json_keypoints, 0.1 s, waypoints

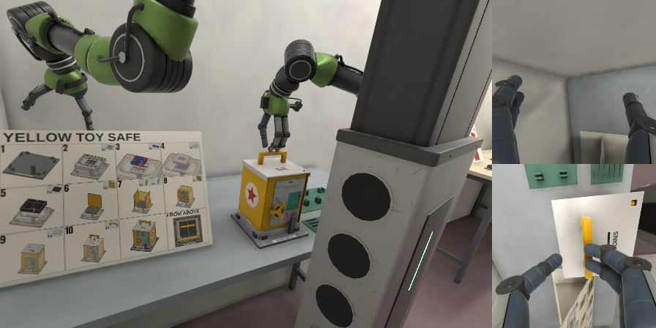R 248 -68 239, -1 1 -100, -99 17 1, 28, tips 0 -24 145, 12 21 145, -12 21 145. L 614 392 261, 52 16 -84, -33 -86 -38, 126, tips 0 75 145, 12 -74 147, -12 -74 147. Base. Camera -242 437 410, 72 -62 -32, -62 -78 11
{"right": {"points": [248.7, -68.7, 358.9, 271.5, -71.9, 238.7, 224.0, -63.8, 239.2], "thumb": [0.0, -24.0, 145.2], "index": [11.5, 21.3, 145.1], "middle": [-11.5, 21.3, 145.2]}, "left": {"points": [551.4, 371.9, 360.8, 589.9, 328.6, 232.8, 638.6, 454.7, 288.2], "thumb": [0.0, 75.2, 145.4], "index": [11.5, -74.1, 146.5], "middle": [-11.5, -74.1, 146.5]}, "base": [0.0, 0.0, 0.000]}

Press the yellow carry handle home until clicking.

{"right": {"points": [250.3, -69.0, 366.5, 274.8, -72.9, 246.3, 223.8, -64.1, 246.7], "thumb": [0.0, -24.5, 145.1], "index": [11.5, 25.3, 148.1], "middle": [-11.5, 25.3, 148.2]}, "left": {"points": [552.6, 373.1, 360.9, 590.6, 329.0, 233.0, 639.8, 455.3, 287.5]}, "base": [0.6, 0.6, 0.000]}
